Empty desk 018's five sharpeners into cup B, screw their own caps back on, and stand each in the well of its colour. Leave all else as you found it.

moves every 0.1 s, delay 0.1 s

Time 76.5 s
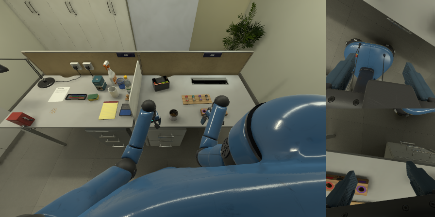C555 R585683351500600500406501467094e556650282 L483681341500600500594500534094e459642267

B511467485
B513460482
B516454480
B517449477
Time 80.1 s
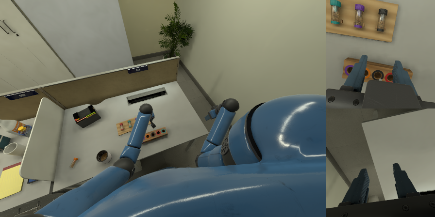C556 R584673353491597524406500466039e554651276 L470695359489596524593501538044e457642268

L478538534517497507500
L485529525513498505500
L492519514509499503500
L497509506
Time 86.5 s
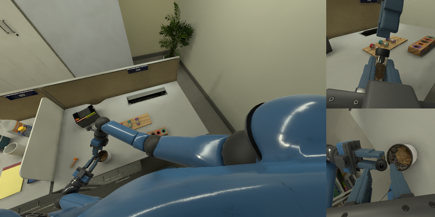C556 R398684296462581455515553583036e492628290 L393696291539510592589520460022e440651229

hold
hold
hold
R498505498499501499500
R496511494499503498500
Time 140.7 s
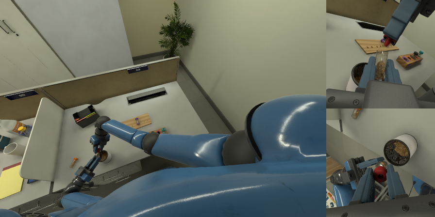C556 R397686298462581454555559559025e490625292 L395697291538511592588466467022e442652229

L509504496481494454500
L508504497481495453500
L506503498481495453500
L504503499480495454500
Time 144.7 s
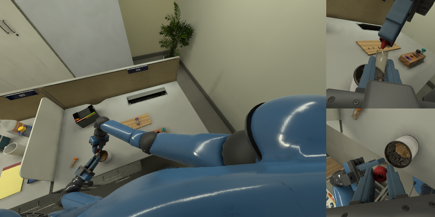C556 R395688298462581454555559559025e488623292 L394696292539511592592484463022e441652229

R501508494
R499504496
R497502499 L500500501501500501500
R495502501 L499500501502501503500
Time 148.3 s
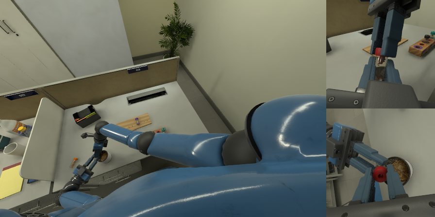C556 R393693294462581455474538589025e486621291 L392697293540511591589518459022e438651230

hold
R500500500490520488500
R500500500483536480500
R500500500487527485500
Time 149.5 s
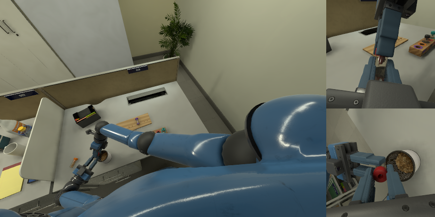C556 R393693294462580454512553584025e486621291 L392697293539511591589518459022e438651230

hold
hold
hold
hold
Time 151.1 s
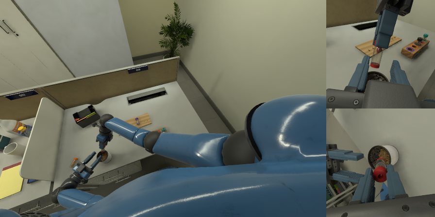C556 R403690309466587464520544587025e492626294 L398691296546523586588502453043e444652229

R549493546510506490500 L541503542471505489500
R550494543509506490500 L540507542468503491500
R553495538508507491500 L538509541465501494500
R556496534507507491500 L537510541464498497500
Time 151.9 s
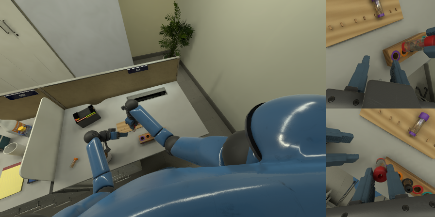C556 R452686341486599491547514587025e516641294 L432699333546582534589456486043e441651239

R565509507504506493500 L527515545483480524500
R563515502503505493500 L525516546493477527500
R558524498502505494500 L521516545507477525500
R549531496502504495500 L515516542518480522500
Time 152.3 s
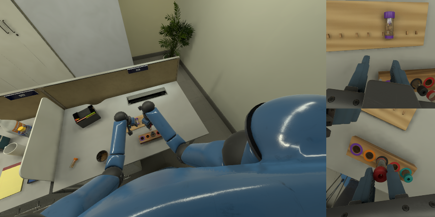C556 R480691344495600498556505583025e531647286 L444706354503597524597491523043e444647258

R531530497502503496500 L507514530519486514500
R514525498 L501509517516492506500
R504514499 L498506506509497502500
L497503501503499500500
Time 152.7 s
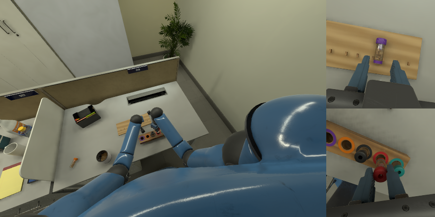C556 R492703343500600499559501581025e538650279 L447711366480587545592501539043e450646261

R499500500
hold
hold
hold
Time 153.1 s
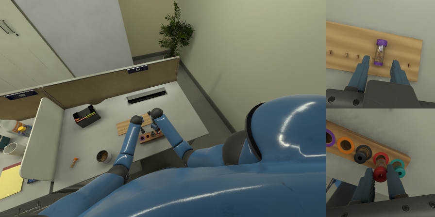C556 R492704343500600500559500581025e539650278 L447711366480586546592500540043e450646260

hold
hold
hold
hold
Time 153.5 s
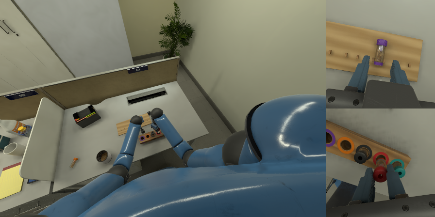C556 R492703343500600500559500581025e539650278 L447711366480587546592500540043e450646260

hold
R500503500500501500500 L499506503
R500507501 L497512506
R500508501 L495516509500501500500
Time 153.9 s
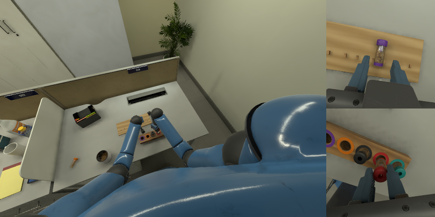C556 R492705343500600500560500580025e538650278 L446713366480587546592500540043e450646261

R500509500 L495519510
R500511500 L496517509
R500513499 L497513507
R500513499 L498510506
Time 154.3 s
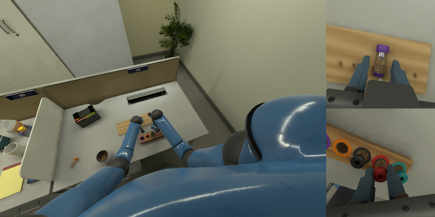C556 R492709343500600499560501580025e539650278 L444721370480587546592500539043e450643268

R500511499 L498508505500500500492
R500506500 L499504503
L500501500
L500500499500500500492
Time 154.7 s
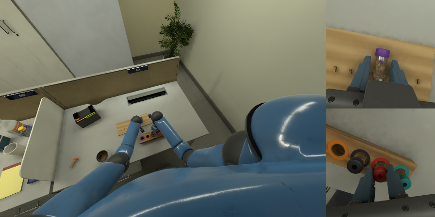C556 R492713343500600499560501580025e539650278 L444724372480587546592500539035e450640272

L500500499500500500492
L500500500500500500492
R500500500 L500499500500500500492
L500499500500500500492
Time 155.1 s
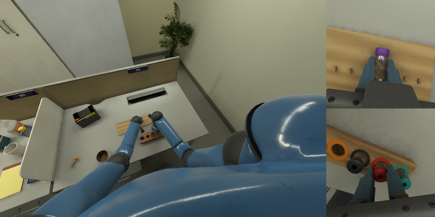C556 R492713343500600500560500580025e539650278 L444724372480587546592500539023e450640272

hold
L500500500500500500492
hold
hold
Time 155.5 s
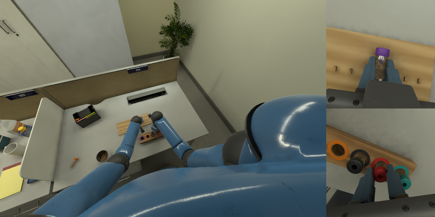C556 R492713343500600500560501580025e539650278 L444724372480587546592500539022e450641272

hold
hold
hold
hold
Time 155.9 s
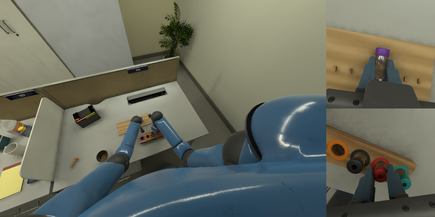C556 R492713343500600500560501580025e538650278 L444724372480587546592500539022e450640272

R500500500500500500510 L500492500
L499483498499501500500
L494476488499506497500
L488472477499512494500
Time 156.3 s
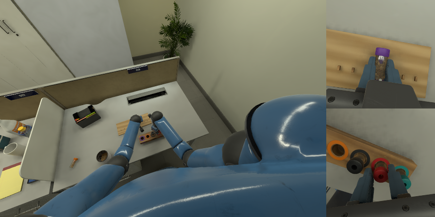C556 R492713343500600499560501580035e538650278 L443719371482587546593500537022e450642270

L484473469501519487500
R500498499 L483475465503523479500
R500494499 L481476461503524475500
R499488500 L479477456501524475500
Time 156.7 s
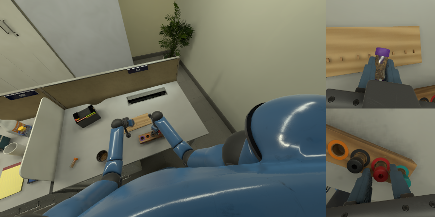C556 R492713343500600500560501580035e539650279 L436707357517586548597476509022e443648253

R489483496497498503500 L476480454505521481500
R475479489494494508500 L473483454512517487500
R462479482491492510500 L471486454522512492500
R452480477490492511500 L469488455532508497500
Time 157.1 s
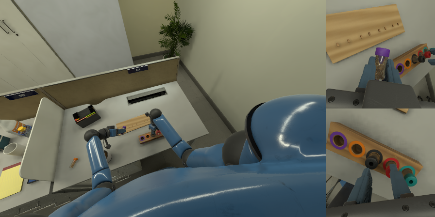C556 R484705339492599493554510583035e537650279 L425699337551571548586454476022e438650243

R447481475491493511500 L467492455537504502500
R446483475492494510500 L465495455536501506500
R446484476492494509500 L465498455533498509500
R445485476492494509500 L465501455531496511500
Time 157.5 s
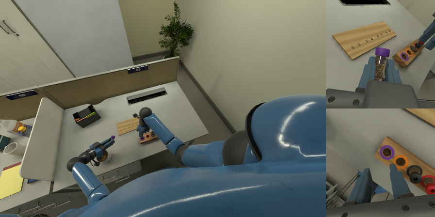C556 R461697329479595479542529586035e530648284 L410695317552540576585479452022e444652231

R445485476493495509500 L466503455528495512500
R446485475494495508500 L467503457523495513500
R446486475495496507500 L474503465517496510500
R446487476495496507500 L483502476511497506500
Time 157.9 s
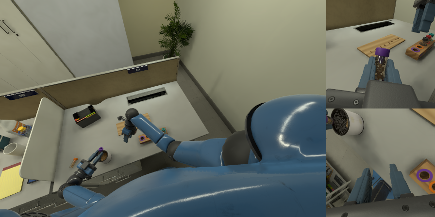C556 R436690318470589467531542586035e519644288 L395696297541515590589513457022e442652230

R447488476495496506500 L490501488505498504500
R447488476495497505500 L497501496
R448490476496498505500
R450493477497498505500 L500500500
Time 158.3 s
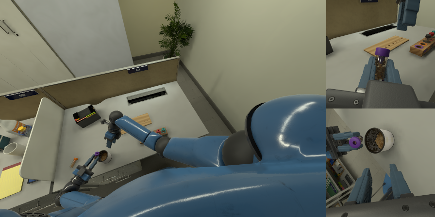C556 R413685307465584459522550584035e505636291 L392696293539511592589521460022e439651230

R460496481498498503500
R475500487499499502500
R487502493
hold
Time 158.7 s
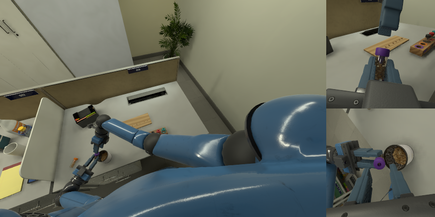C556 R398684299463581455518554582035e492627292 L392696293538511592589520460022e439651230

hold
hold
hold
hold
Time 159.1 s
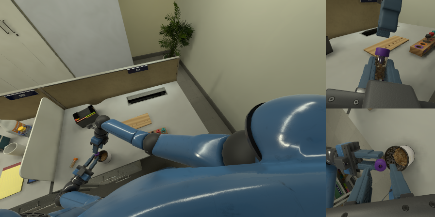C556 R397684299462581455518554583035e491626291 L392696293538511592589520460022e439651230

hold
hold
hold
hold
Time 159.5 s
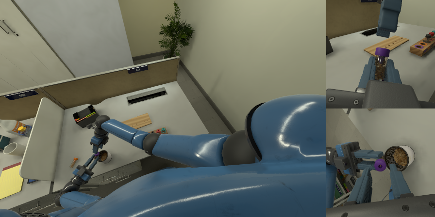C556 R397684299462581455518554583035e491626292 L392696293538511592589520460022e439651230

hold
hold
R500500499
R498505496499501500500
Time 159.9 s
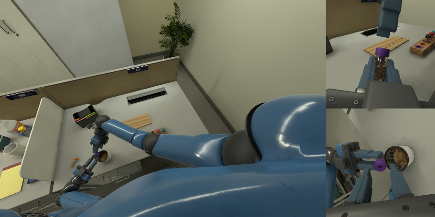C556 R397684299462581455518554583035e491626292 L392696293538511592589520460022e439651230

R495511493498503499500
R494513492498503499500
R494513492499502499500
R495512493
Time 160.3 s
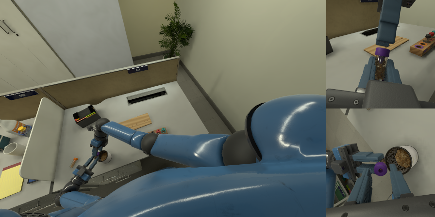C556 R395689296462581455521555580035e489625291 L392696293538511592589520460022e439651230

R496509495500501500492
R497504497
hold
hold
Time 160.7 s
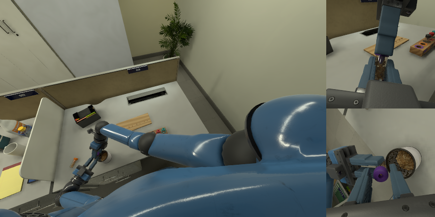C556 R393692294461581455522555580035e487622291 L392696293538511592589520460022e439651230

hold
R501500500500500500492
hold
hold
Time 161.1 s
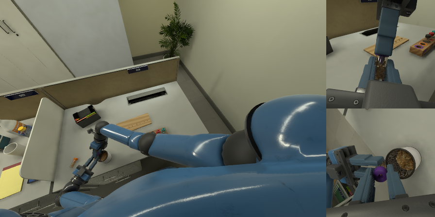C556 R393692294461581455522555580026e487623291 L392696293539511592589520460022e439651230

hold
R500499500500499500492
hold
R501500500500500500500
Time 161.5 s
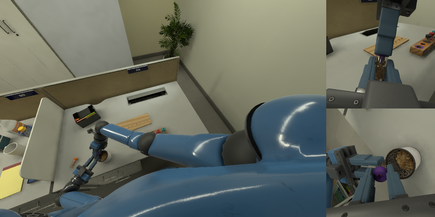C556 R393692294462581455522555580025e487622291 L392696293538511592589520460022e439651230

hold
hold
hold
hold
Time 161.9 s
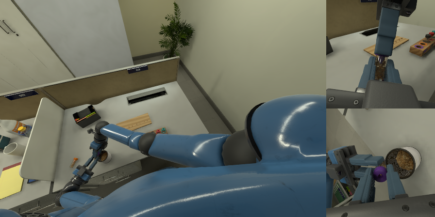C556 R393692294461581455522555580025e487623291 L392696293539511592589521460022e439651230

hold
hold
R500499500505489506500
R500499500510478513500
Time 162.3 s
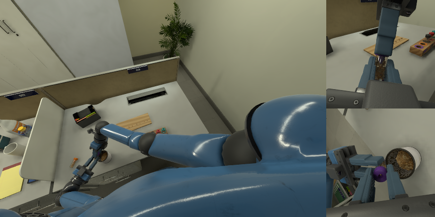C556 R393692294461581455520555581025e487623291 L392696293538511592589521460022e439651230

R501499500516466519500
R501499500521457524500
R500499500522454525500
R500499500522454525500
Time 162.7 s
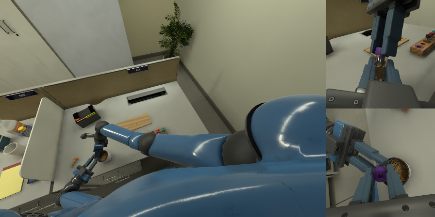C556 R394692294461581455459528587025e487623291 L392696293539511592589521460022e439651230

R500499500522453526500
R501499500522454526500
R501499500522454526500
R501499500522454526500
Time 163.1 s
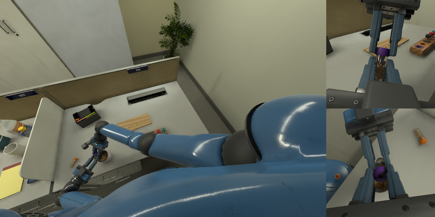C556 R394692294462581455410478537025e487623291 L392696293539511592589521460022e439651230

R500499500522454526500
R500499500522453526500
R500499500522454526500
R501499501522454526500
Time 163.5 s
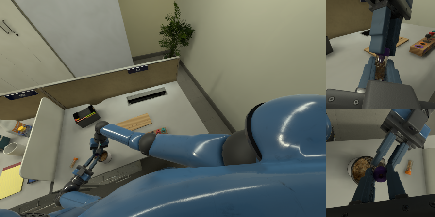C556 R394692294462581456427444461025e487623290 L392696293539511592589521460022e439651230

R501499501522454526500
R501499501522454526500
R500499500522454526500
R500499500522454526500
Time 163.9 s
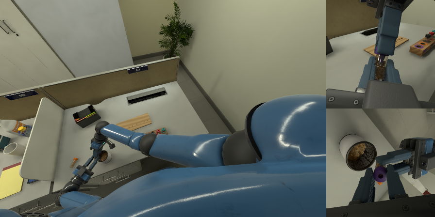C556 R394692294461581456498451413025e488624290 L392696293539511592589521460022e439651230

R500499500522453526500
R500499501522453526500
R500499501522454526500
R500499501522454526500
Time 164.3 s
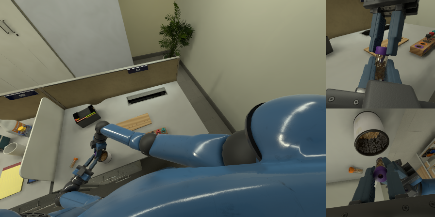C556 R394692295461581456570494429025e488624290 L392696293538511592589521460022e439651230

R500498500522454526500
R500498500522454526500
R501499500522454526500
R501499500521455525500
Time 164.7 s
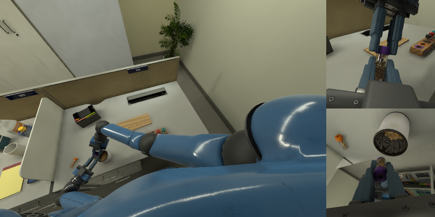C556 R394692295461580455591542496025e488624291 L392696293538511592589520460022e439651230

R501498501518463520500
R502495503514473515500
R504491505510480511500
R506488506507485508500 L501499500500500499500
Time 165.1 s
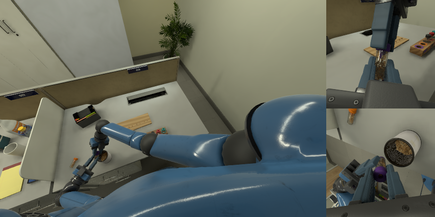C556 R395689296461581455561559553025e489625291 L392696293538511592589520460022e439651230

R506489505503491504500 L502500499497499493500
R505491505501497501500 L503500498493498484500
R503494503 L506500497489497472500
L509500496484496462500
